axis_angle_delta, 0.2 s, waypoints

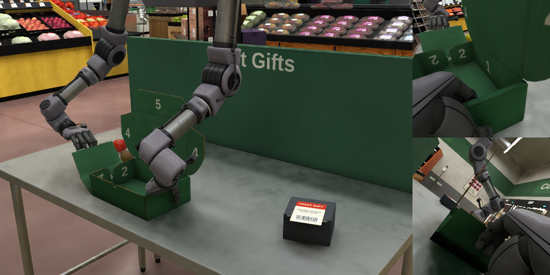R 228 -254 874, 7 60 -79, 7 79 61, 44, tips 15 17 124, 23 77 126, 5 77 126, -13 77 122, -34 78 109. L 217 153 831, -46 -1 -89, 5 100 -4, 5, tips 17 -40 123, 22 -60 124, 5 -60 124, -12 -58 122, -30 -58 109. Base. Camera 1056 1074 1423, -69 -65 -31, -68 73 -2

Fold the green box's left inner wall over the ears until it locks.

right position: -0.1 2.6 1.7; rotation: 0.99 -0.10 0.00 2.2; gripper: 4.7; thumb: 0.0 -0.1 0.0; index: 0.0 0.1 0.0; middle: 0.0 0.2 0.0; ring: 0.0 0.1 0.0; little: 0.0 0.1 0.0
left position: -0.2 0.1 -0.5; rotation: 0.18 0.94 0.29 1.3; gripper: 0.0; thumb: 0.1 -1.2 -0.5; index: 0.0 0.6 -0.2; middle: 0.0 0.4 -0.1; ring: 0.0 0.2 -0.1; little: 0.0 0.0 0.0
base: 0.0 0.0 0.0
